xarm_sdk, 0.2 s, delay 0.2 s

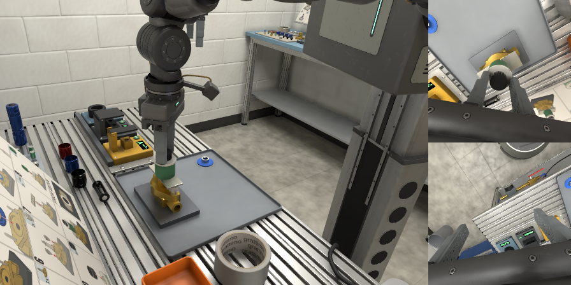R 412 -330 1129, 0 0 -100, 0 100 0, 110. L 570 96 995, 0 0 -100, 47 88 0, 35. Base. Camera 656 652 1325, -28 -83 -48, -96 29 6
right.set_servo_cartesian([412.0, -329.8, 1129.2, -180.0, 0.0, 180.0])
right.set_gripper_position(850)
left.set_servo_cartesian([570.4, 95.9, 994.5, -179.9, -0.1, 152.2])
left.set_gripper_position(268)
base.move(0.0, 0.0, 0.0)

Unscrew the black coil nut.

right.set_servo_cartesian([412.1, -330.2, 1129.1, -180.0, 0.0, 180.0])
left.set_servo_cartesian([570.0, 95.3, 994.0, -179.9, -0.1, 117.3])
base.move(0.2, 0.0, 0.0)
